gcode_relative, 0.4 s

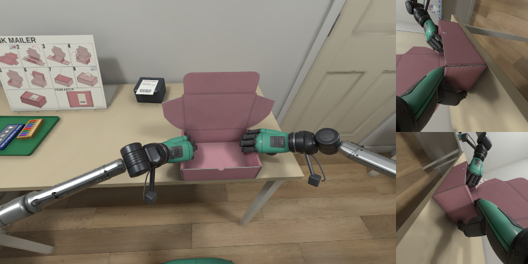R 488 -206 805, 51 21 -83, 0 97 24, 12, tips 17 47 121, 22 74 125, 4 75 125, -12 76 122, -27 77 109. L 485 41 804, 66 7 -75, -11 99 -1, 5, tips 15 -43 123, 21 -62 126, 4 -65 124, -12 -65 122, -28 -65 110. Base. Head -2 41. Camera 139 -2 1290, 67 -2 -74, -3 -100 0

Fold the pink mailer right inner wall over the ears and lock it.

T1 G91 G1 X-2.5 Y5.0 Z-0.7 A-4.2 B2.5 C-0.1 S0.3
T1 M100 (thumb) -1.9 -10.9 6.5
T1 M100 (index) 0.2 6.2 1.4
T1 M100 (middle) 0.4 3.7 0.8
T1 M100 (ring) 0.1 1.1 0.3
T1 M100 (little) -0.1 1.0 -0.1
T2 G91 G1 X-0.3 Y-1.9 Z-0.6 A0.0 B0.0 C0.0 S0.0
T2 M100 (thumb) 1.3 -9.8 -6.2
T2 M100 (index) -0.4 5.8 -3.3
T2 M100 (middle) 0.9 2.6 -0.3
